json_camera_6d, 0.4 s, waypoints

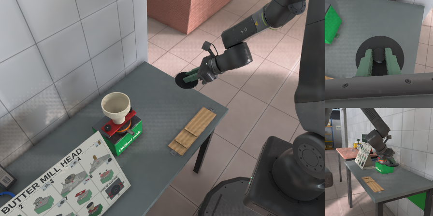R 103 -125 990, -71 23 67, 33 -73 59, 23. Base. Camera 868, 3 -62 -78
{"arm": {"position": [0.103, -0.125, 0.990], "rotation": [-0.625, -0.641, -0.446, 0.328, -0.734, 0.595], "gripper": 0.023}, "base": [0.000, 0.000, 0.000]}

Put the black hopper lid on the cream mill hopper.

{"arm": {"position": [-0.001, -0.116, 0.880], "rotation": [-0.658, -0.536, -0.529, 0.128, -0.772, 0.622], "gripper": 0.000}, "base": [0.000, 0.000, 0.000]}
